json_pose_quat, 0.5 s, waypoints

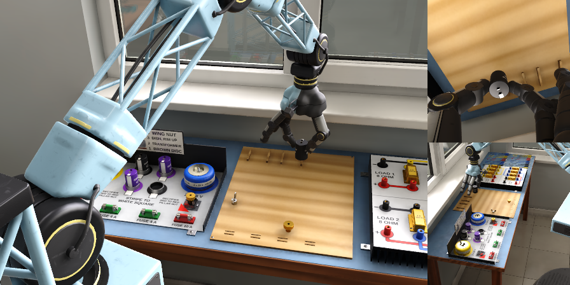R 850 -104 98, 0 0 -100, 13 99 0, 27, tips 0 -26 175, 30 102 173, 0 25 177, -30 108 170. Base. Camera -294 -512 841, 73 44 -52, 49 -87 -4
{"arm": {"position": [0.850, -0.104, 0.098], "rotation": [0.000, 0.063, 0.998, 0.001], "gripper": 0.027, "thumb": [0.000, -0.026, 0.175], "index": [0.030, 0.102, 0.173], "middle": [0.000, 0.025, 0.177], "ring": [-0.030, 0.108, 0.170]}, "base": [0.000, 0.000, 0.000]}

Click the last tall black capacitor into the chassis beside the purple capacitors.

{"arm": {"position": [0.783, -0.014, 0.109], "rotation": [-0.002, 0.472, 0.882, -0.001], "gripper": 0.013, "thumb": [0.000, 0.010, 0.156], "index": [0.030, 0.094, 0.176], "middle": [0.000, -0.032, 0.141], "ring": [-0.030, 0.101, 0.173]}}
